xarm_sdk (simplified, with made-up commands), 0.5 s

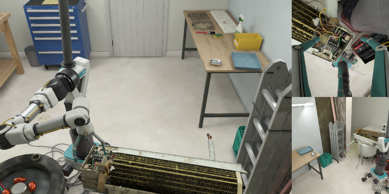R 371 -391 189, 0 0 -100, -99 -16 0, 155, tips 0 -84 199, 73 42 200, -73 42 200. Base. Camera 988 -1132 1210, -30 75 -59, 93 37 0
arm.set_servo_cartesian([370.6, -390.6, 188.7, -179.9, 0.2, -80.9])
arm.set_gripper_position(755)
arm.move_thumb(0.0, -84.3, 199.4)
arm.move_index(72.7, 42.0, 199.8)
arm.move_middle(-72.7, 42.0, 199.8)
base.move(0.0, 0.0, 0.0)

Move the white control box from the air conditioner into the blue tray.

arm.set_servo_cartesian([362.6, -384.3, 140.1, -179.9, -0.2, -81.7])
arm.set_gripper_position(757)
arm.move_thumb(0.0, -84.4, 199.5)
arm.move_index(73.0, 42.2, 199.8)
arm.move_middle(-73.0, 42.2, 199.8)
